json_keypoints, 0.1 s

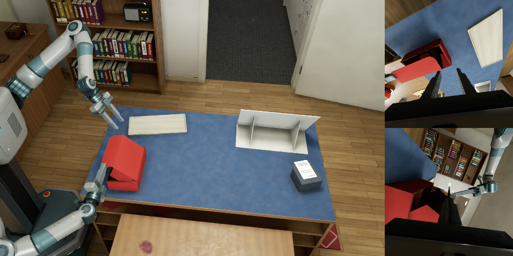R 585 -54 175, -3 100 1, -20 -1 98, 2. L 600 185 237, 51 -11 -85, 23 97 1, 49. Base. Camera 1117 -955 1429, -7 69 -72, 99 11 1
{"right": {"points": [588.0, -173.9, 174.2, 586.7, -53.8, 164.4, 582.3, -54.1, 185.6]}, "left": {"points": [538.5, 198.7, 339.3, 607.7, 218.8, 237.4, 591.9, 151.9, 236.7]}, "base": [0.0, 0.0, 0.000]}

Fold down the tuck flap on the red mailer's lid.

{"right": {"points": [594.0, -173.6, 152.1, 596.3, -53.3, 145.4, 583.8, -53.9, 161.1]}, "left": {"points": [573.9, 176.6, 365.3, 632.5, 185.8, 253.8, 592.8, 117.8, 255.1]}, "base": [0.0, -0.1, 0.000]}
